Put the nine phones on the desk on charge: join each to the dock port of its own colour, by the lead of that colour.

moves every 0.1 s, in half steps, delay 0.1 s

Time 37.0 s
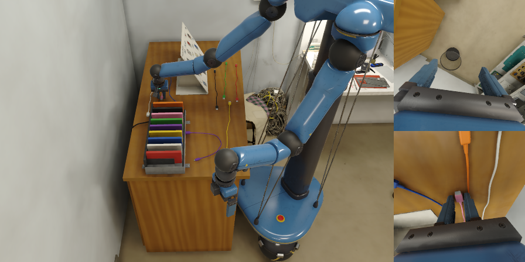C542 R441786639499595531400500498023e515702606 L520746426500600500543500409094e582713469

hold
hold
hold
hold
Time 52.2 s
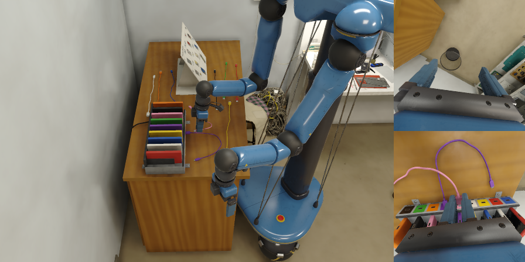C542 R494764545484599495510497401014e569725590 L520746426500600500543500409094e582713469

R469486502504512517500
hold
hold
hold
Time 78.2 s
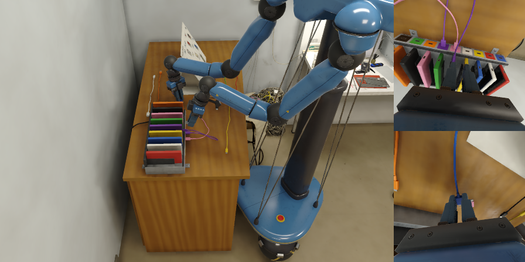C542 R472777621516599495582490557015e540718603 L488753539468595498505500400018e580714512

R536486482525528502500 L514502447502494496500
R533490484521532502500 L513502449502494496500
R530492485514534502500 L515502450500494494500
R528494486510534502500 L514502447500494496500
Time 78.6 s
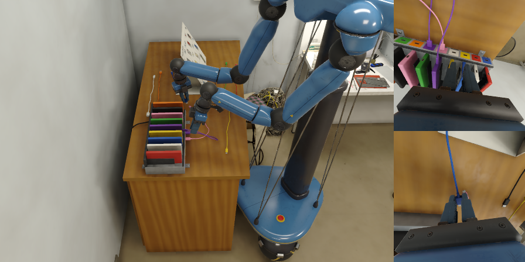C542 R479775617514599507593484534015e550722598 L491753528471596498510501400018e583716507

R527496483507536503500 L514502447500494496500
R523498481507538503500 L515502448500492496500
R520498478506536502500 L515500448502492496500
R519498475505536504500 L516502446502494496500
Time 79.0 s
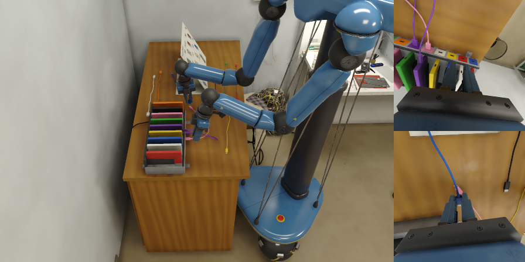C542 R484774613514599509599486506015e555723597 L494754516474597497515501401018e585718503

R519500471504536506500 L517500444501494498500
R517496466504536506500 L520500443499492497500
R517492459506536507500 L521500439500492496500
R518488453507536509500 L520500437502492496500
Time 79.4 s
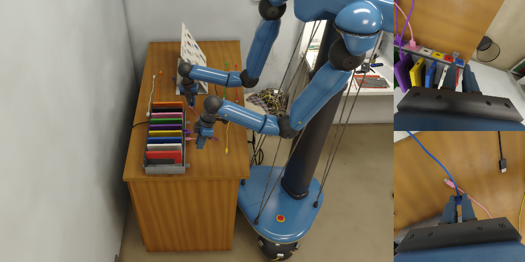C542 R488773605511599509597491478015e561725595 L499754503477597496520501402018e588720499

R520482448507534514500 L523500436501492498500
R520478443508532516500 L525500435501492498500
R520474437507532518500 L526500433501490498500
R519470430505530519500 L524500432498490499500
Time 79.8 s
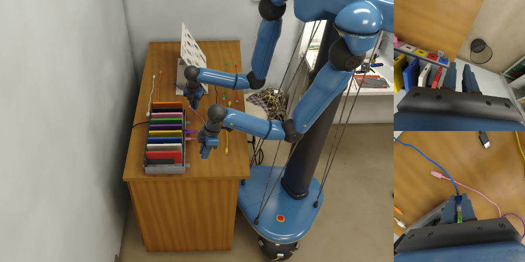C542 R492769592502599514589505454015e570726593 L504754488478598496527502404018e592721495

R519468423500530520500 L527500431498492499500
R519468419496532520500 L528498429500492500500
R517470414492532518500 L530498430500490500500
R515476407489532515500 L530496430498490499500
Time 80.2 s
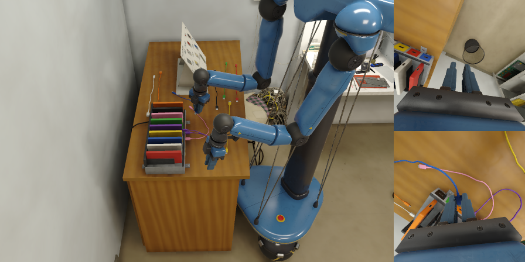C542 R496762575490599513573517434015e575726594 L510754473479598495533502406018e597722491

R513484401485532511500 L530496430497490501500
R510488398481532505500 L531498433497490501500
R508494395480532500500 L532498435497490501500
R505500391481532499500 L531496437499490502500
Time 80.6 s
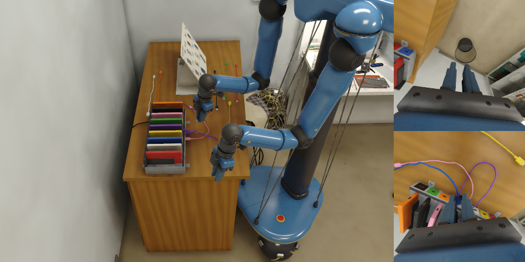C542 R499759553487599505554511417015e571726591 L517753458478597492540501409018e600723489

R500504387483534495500 L528496438498492504500
R495506389485534494500 L528496438497492503500
R489506391488534497500 L530496439497490503500
R483508391490534502500 L531496442497490503500
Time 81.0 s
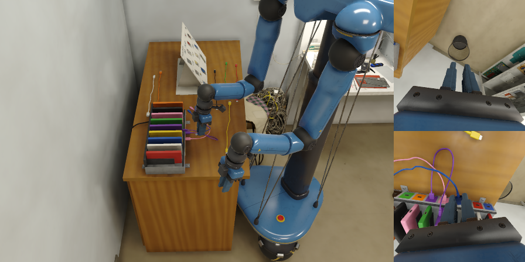C542 R499760528489599498531501405015e562724581 L523752444477597489546501411018e603723486

R475510394492534508500 L531496442497492503500
R467508397495532513500 L530496443497492503500
R463506413497526516500 L527496451497492503500
R466502431499520517500 L521496461497494503500
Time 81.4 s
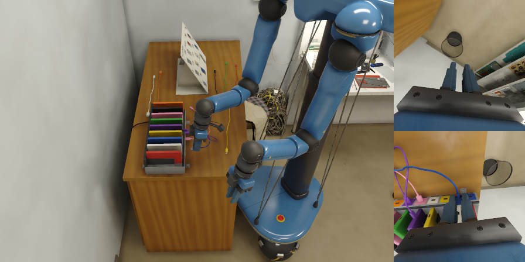C542 R492762507481598498507500400015e554719568 L530751432475596486552501414018e605723485

R479500463499510513500 L511498479
R491500490
R497500501
R499500502500500500500
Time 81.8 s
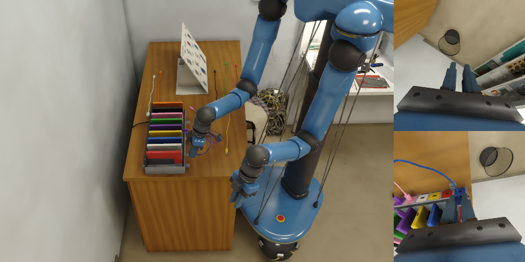C542 R490763502475597499503500400015e553718565 L531751429474595485553500415018e605724484

L500498500
hold
R498500499
R498500499
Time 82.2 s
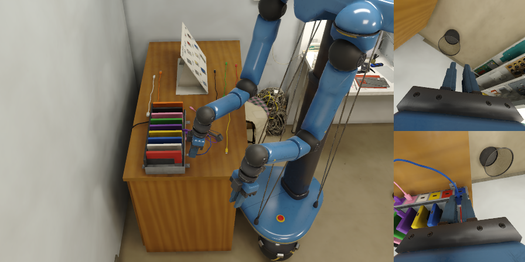C542 R490763502475597499503500400015e553718565 L531751429475595485553500415018e605723484

L500498500
hold
hold
hold
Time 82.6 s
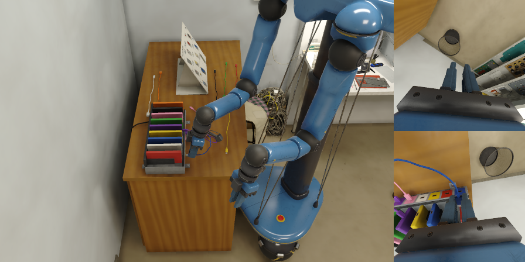C542 R489763502475597499503500400015e553718565 L531751429475595484553500415018e605723484

R500528500
R500556500502502501500 L500500500
R501562503
R499552502499500502500
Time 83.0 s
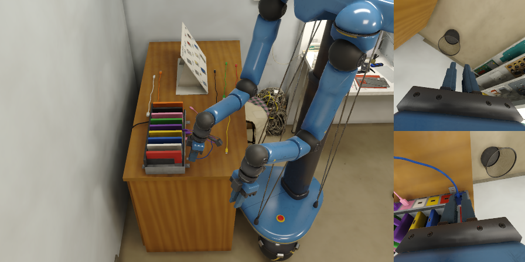C542 R489772502475597500502501400015e553718565 L531751429475595484553500415018e605723484

R499540502
R498530499
R496520500
R494512500
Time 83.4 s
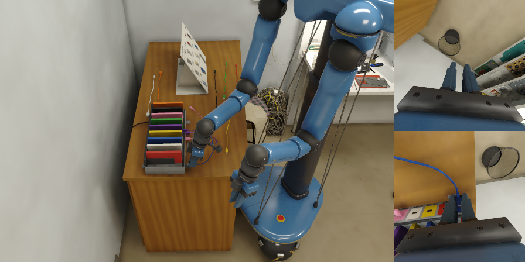C542 R489780502474597500502500400015e553718565 L531751429475595484553500415018e605723484

R494506500
R491502501
R491498501
R494498500
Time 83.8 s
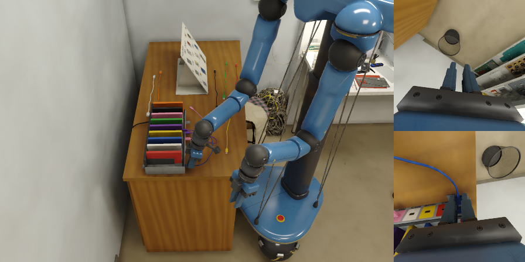C542 R487780502475597500502500400015e552718564 L531751429475595484553500415018e605723484

R489500500499500502500
R487500499
R485500500500500504500
R483500499
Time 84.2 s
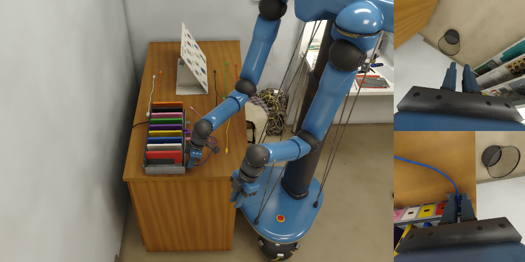C542 R486780502474597500502500400015e551717564 L531751429474595484553500415018e605723484

R480500500
R477500499498502506500
hold
R483500499500500504500
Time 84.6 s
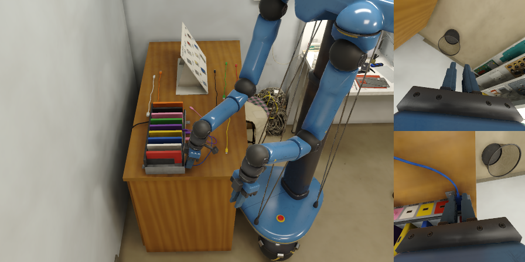C542 R485780502473596500502500400015e551717564 L532751429474595484553500415018e605723484

hold
R485500500
R491500501499500502500
R498498499498500499500
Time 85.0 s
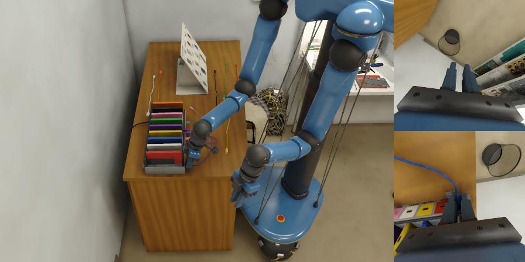C542 R485780502474596500502500400015e550717564 L531751429474595485553500415018e605723484

R502500501
R504500500500500500500
hold
R504500502
